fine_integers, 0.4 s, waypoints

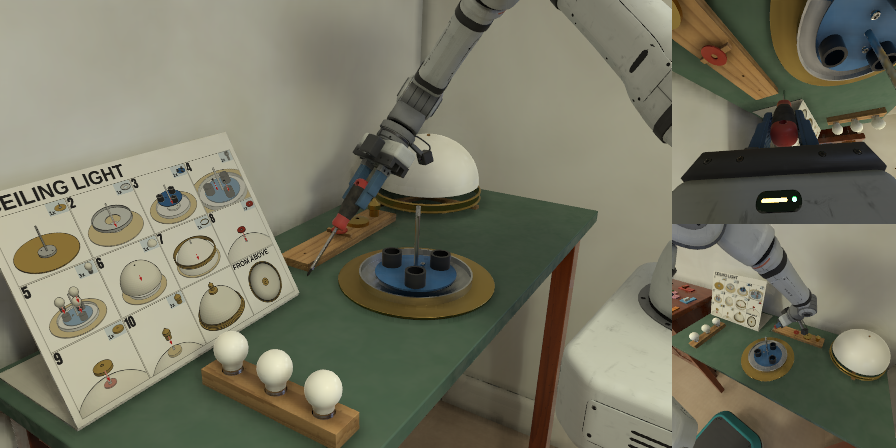R 657 -86 128, 17 62 -76, -96 26 -1, 32. Base. Camera -10 744 497, 61 -70 -37, -76 -65 -1
65736,-8592,12792,-15353,20047,5528,3160,0,0,0

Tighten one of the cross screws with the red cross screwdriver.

65487,-8641,14483,-15189,20387,5324,2147,1,0,1
